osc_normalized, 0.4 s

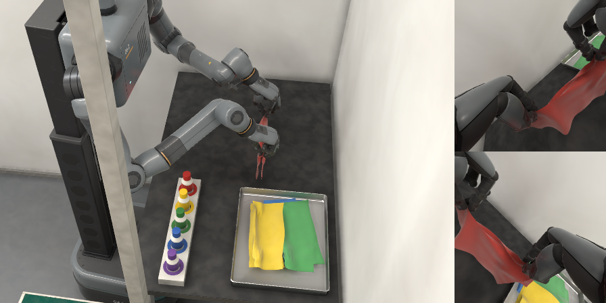R 537 -18 177, 6 2 -100, 95 30 7, 0, tips 17 33 123, 24 48 124, 6 48 124, -14 43 56. L 510 161 178, 6 -1 -100, -100 0 -6, 0, tips 16 -35 122, 24 -49 124, 6 -51 121, -14 -43 56. Base. Camera 650 -1233 1492, -13 66 -74, 98 22 2

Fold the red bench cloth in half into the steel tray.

[0.025, -0.021, 0.010, 0.000, 0.000, 0.000, 1.00, 0.000, 0.000, 0.000, 0.000, 0.000, 0.000, 0.000, 0.000, 0.000, 0.000, 0.000, 0.000, 0.025, -0.028, 0.011, 0.008, -0.012, -0.007, 1.00, 0.000, 0.000, 0.000, 0.000, 0.000, 0.000, 0.000, 0.000, 0.000, 0.000, 0.000, 0.000, 0.000, 0.000, 0.000]
